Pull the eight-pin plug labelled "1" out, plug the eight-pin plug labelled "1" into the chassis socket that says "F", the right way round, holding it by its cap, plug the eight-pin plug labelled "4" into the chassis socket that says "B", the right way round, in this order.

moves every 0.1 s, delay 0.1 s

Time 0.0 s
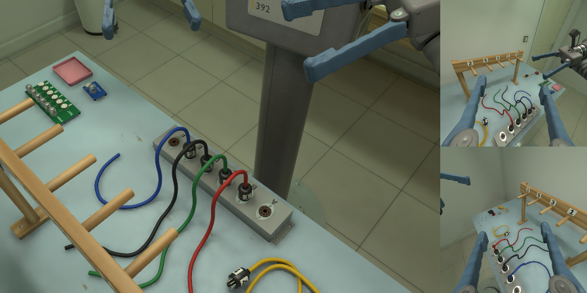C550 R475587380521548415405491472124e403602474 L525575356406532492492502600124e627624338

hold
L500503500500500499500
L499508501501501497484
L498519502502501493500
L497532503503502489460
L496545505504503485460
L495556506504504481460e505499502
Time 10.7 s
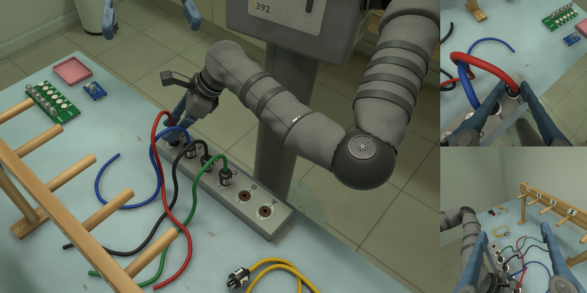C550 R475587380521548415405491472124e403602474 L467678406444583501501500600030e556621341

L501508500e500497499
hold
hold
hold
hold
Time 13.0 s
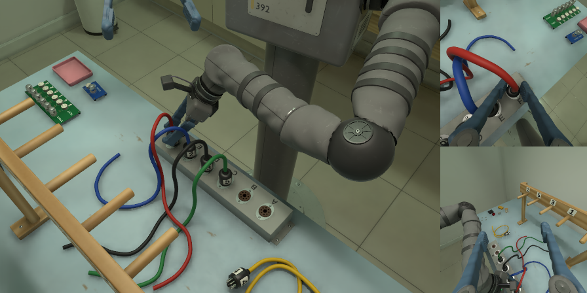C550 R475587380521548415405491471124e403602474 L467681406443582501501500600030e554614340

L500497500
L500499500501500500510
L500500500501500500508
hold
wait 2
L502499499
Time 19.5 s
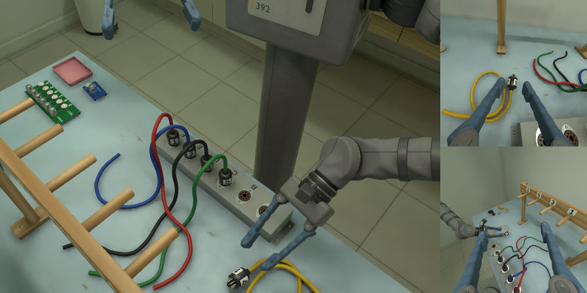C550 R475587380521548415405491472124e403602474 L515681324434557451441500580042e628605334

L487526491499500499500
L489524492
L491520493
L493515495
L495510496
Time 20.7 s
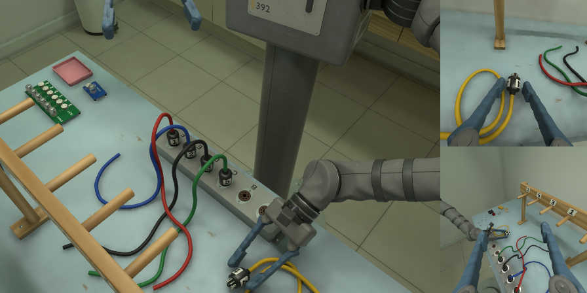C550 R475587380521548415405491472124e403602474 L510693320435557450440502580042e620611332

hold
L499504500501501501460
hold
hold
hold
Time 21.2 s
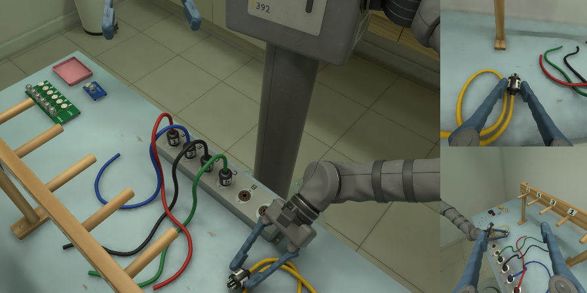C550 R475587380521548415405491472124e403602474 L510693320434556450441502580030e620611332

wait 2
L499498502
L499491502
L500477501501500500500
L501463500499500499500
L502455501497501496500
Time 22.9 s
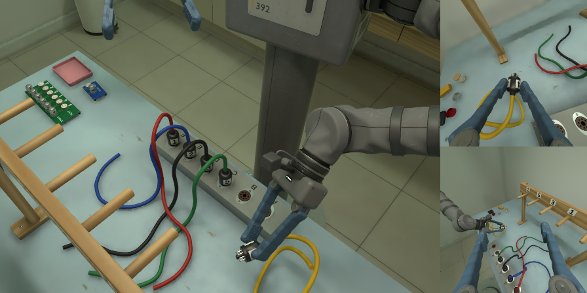C550 R475587380521548415405491471124e403602474 L515664323449570450471540587030e621585331

L509484505497515482500e503478504
L509485505497515482500e501480503
L509486506498515481500e497479503
L510487506498515480500
L510488506498514480500
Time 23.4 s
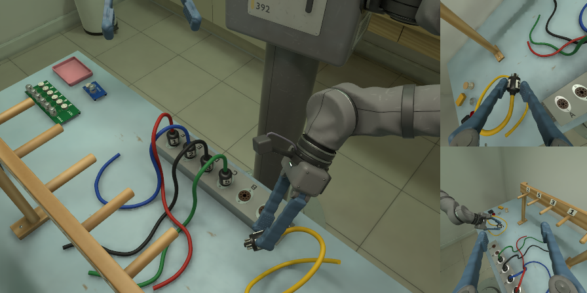C550 R475587380521548415405491471124e403602474 L519658325458580457502548588030e621576333

L510489506498514480500
L510490505498513480500
L511490505498513480500
L511491505499513480500
L512492506498514480500e483484501
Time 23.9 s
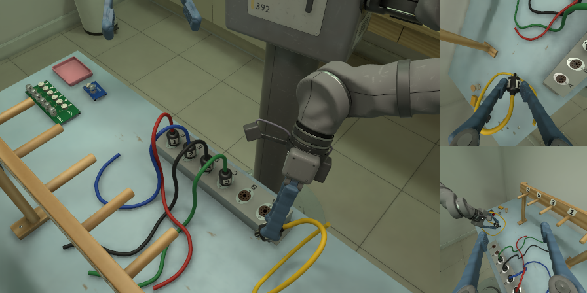C550 R475587380521548415405491472124e403602474 L523654328474588461533546583030e615564334

L512493506498514480500e482490500
L512494506497514480500
L512496506496514481500e481493499
L512497506495514481500e481497498
L512499506494515482500e481500497
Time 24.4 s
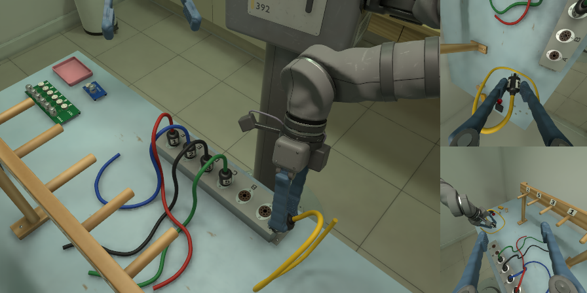C550 R475587380521548415405491472124e403602474 L528652330492591460560536571030e608561334

L512500505494516482500e483505496
L511501505493516483500e483504496
L511503504493516484500
L509503504492517485500
L509504504492517485500e482500499
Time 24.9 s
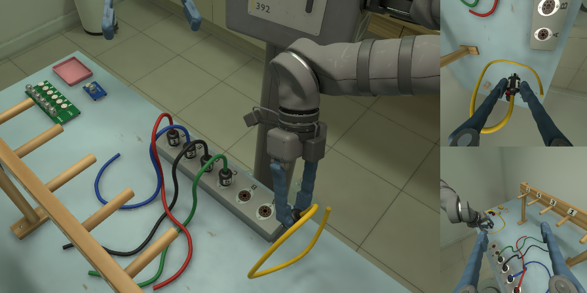C550 R475587380521548415405491472124e403602474 L533653332503588452582525551030e601562333

L509505504491518485500e484508496
L508506503491517486500e485511496
L507506503490518486500
L507506503490517487500
L507507504490517487500e480508498
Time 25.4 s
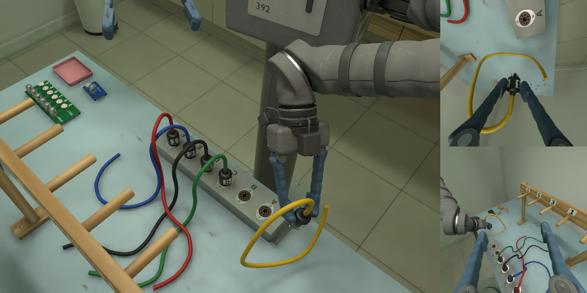C550 R475587380521548415405491472124e403602474 L536655334506579439596512525030e594565332

L505513507491515489500e478517496
L503520512492512490500e470521496
L497528519494508493500
L492532526496505496500
L484530531
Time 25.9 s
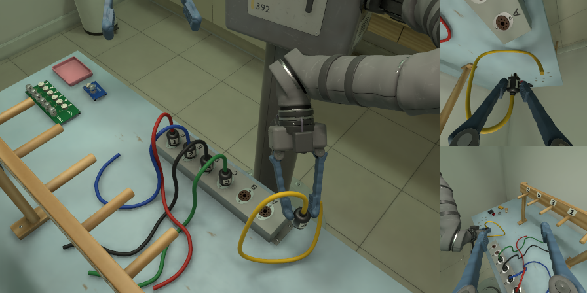C550 R475587380521548415405491472124e403602474 L537664339505571430600501508030e579572331

L478525533
L471516534
L468511534
L465507533501500500500
L464505533e453505524
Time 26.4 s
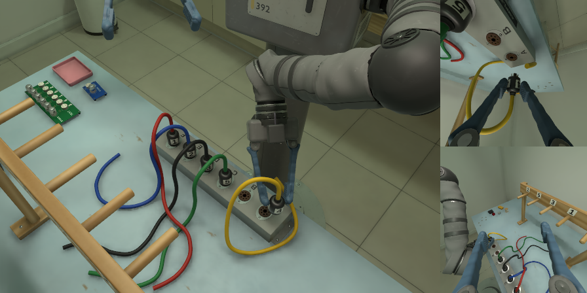C550 R475587380521548415405491472124e403602474 L525671353505571430600500508030e553575340

L467504530
L471504527
L478503520
L485502514
L492501508
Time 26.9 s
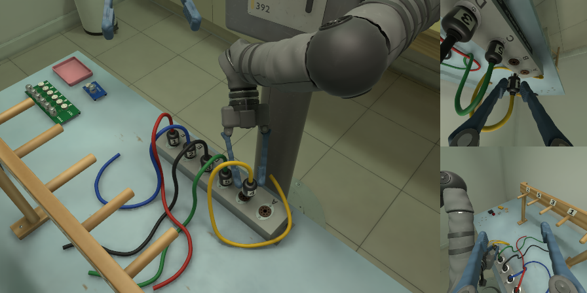C550 R475587380521548415405491472124e403602474 L514673363506571430600500508030e539577348

hold
hold
hold
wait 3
L500501500499501500500
L500504501
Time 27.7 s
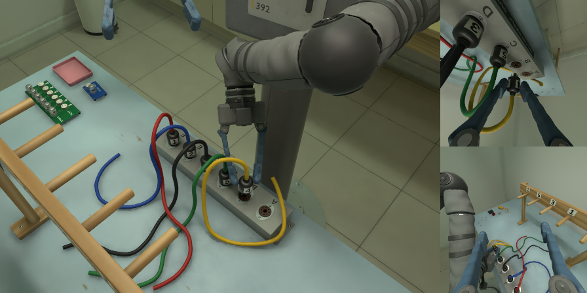C550 R475587380521548415405491471124e403602474 L513673364505571430600500507030e539577349

L500507503498501499500
L500510504498500499500
L500510504498500499500
L500510503
L500508502
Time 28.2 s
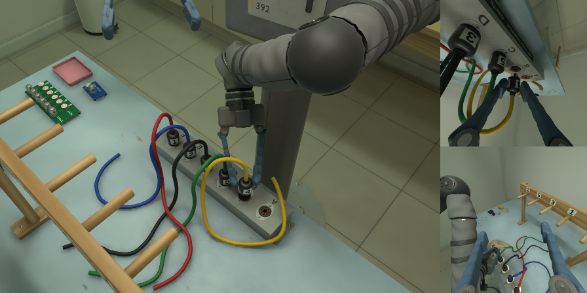C550 R475587380521548415405491472124e403602474 L513676366505569428600499507030e535580352

L500508501
L499507501500500499500
L500508500
L500508500
L500509500
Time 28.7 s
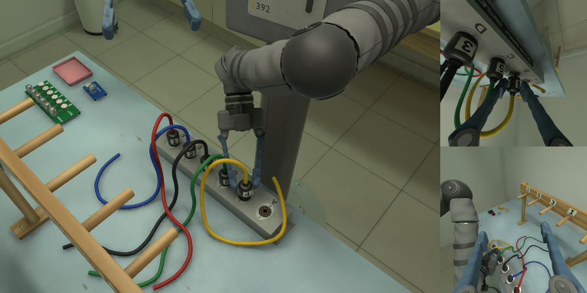C550 R475587380521548415405491471124e403602474 L513680366506569428600499506030e534582352

L500508500
L500508500
hold
hold
hold
L500507500
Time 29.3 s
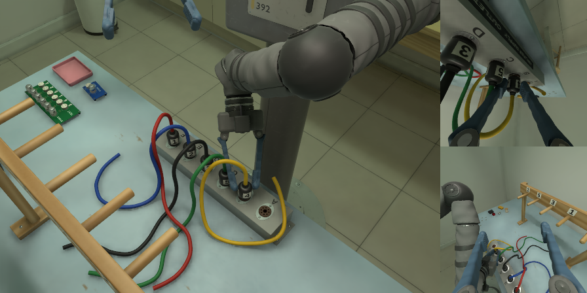C550 R475587380521548415405491471124e403602474 L513681366506568427600499506030e533583353

L500510500
L500514501
L500517501e501518497
L500518501
L500519500
L500519501
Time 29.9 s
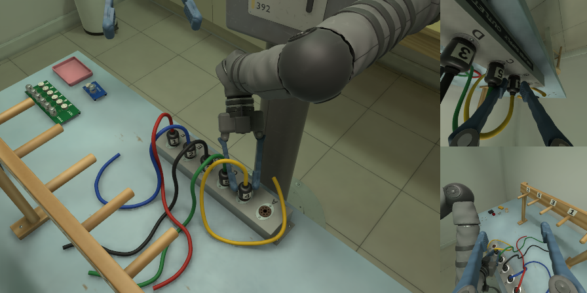C550 R475587380521548415405490471124e403602474 L513682366504569427600501506030e533585352

hold
L499501499500500500500
hold
hold
hold
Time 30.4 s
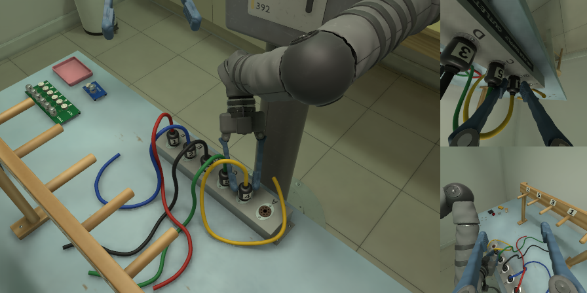C550 R475587380521548415405491472124e403602474 L513682366503569428600502506030e534585352

hold
L498498499
L498496498
hold
L498495498
hold
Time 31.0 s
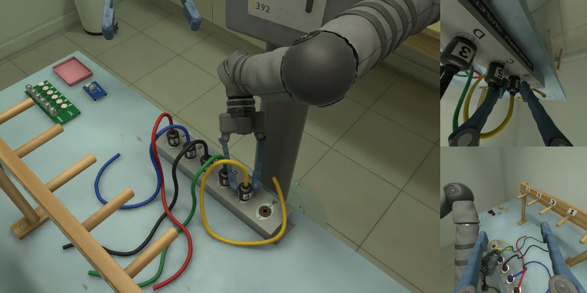C550 R475587380521548415405491471124e403602474 L513682366504570428600501506030e534584351

hold
L500500500500500500500
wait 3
L499498499499500498510
L499496499499500497506
L499495496499500496500
L499495494499500497490
L498497495499500498460
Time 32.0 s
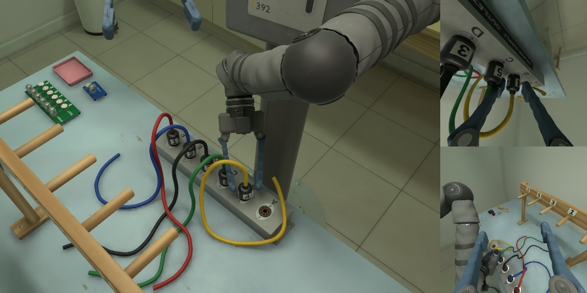C550 R475587380521548415405491471124e403602474 L514681365506569428600498506040e534584352

hold
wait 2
L499502499
L499505499
L499508499
L500511499
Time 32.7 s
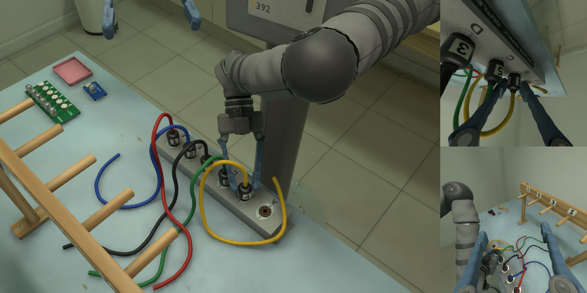C550 R475587380521548415405491471124e403602474 L513681365506568427600498506030e534583352

L500512499
L500512499
hold
hold
L500506499
L500502499502499500510
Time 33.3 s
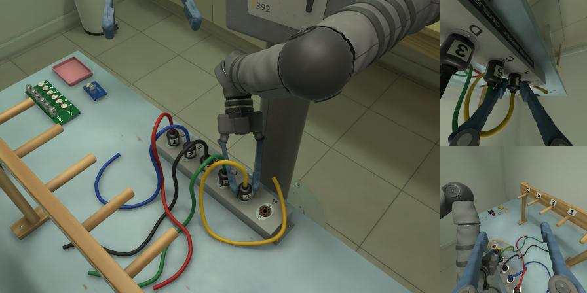C550 R475587380521548415405490471124e403602474 L513681365506567426600498506030e533584353

L500501499502499500508
hold
hold
L499500500
hold
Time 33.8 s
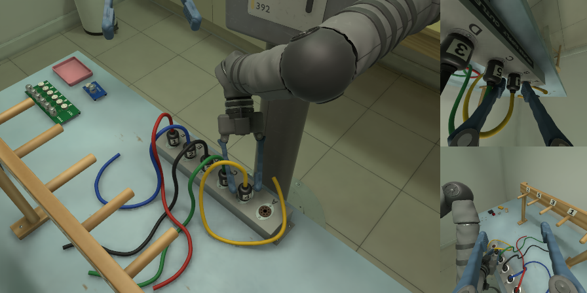C550 R475587380521548415405491471124e403602474 L514681365506569427600498506038e534584352

hold
L499498501
L499496503
L500489510
L501483518
L504476529
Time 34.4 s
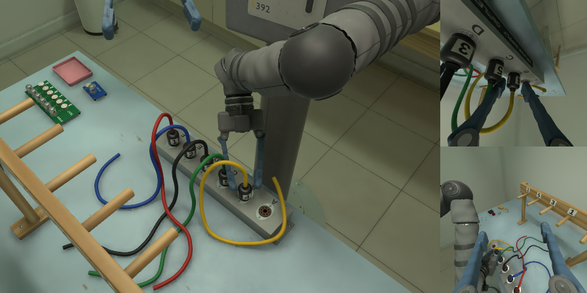C550 R475587380521548415405491471124e403602474 L514678367506569428600498506038e532581354

L508472537500500500500
L512471540e479470533
L514473538e482472532
L512479530e487479526
L509485520
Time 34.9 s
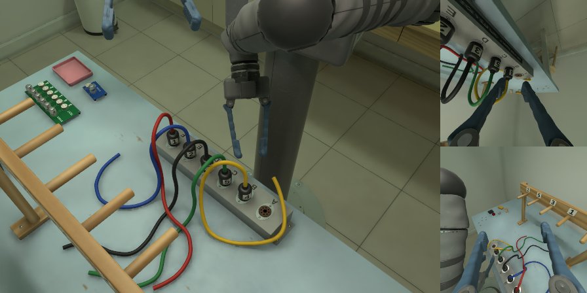C550 R475587380521548415405491471124e403602474 L518667382505569428600498506038e525569366

L506492511
hold
hold
hold
hold
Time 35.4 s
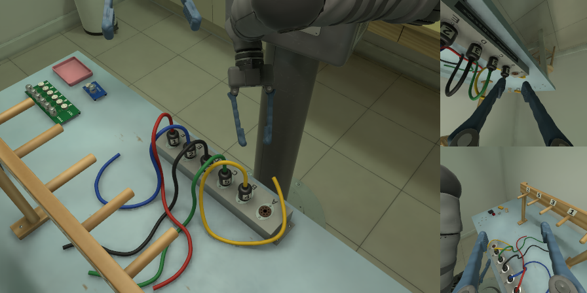C550 R475587380521548415405491471124e403602474 L519665385506569428600498506038e524567369

hold
hold
hold
hold
hold
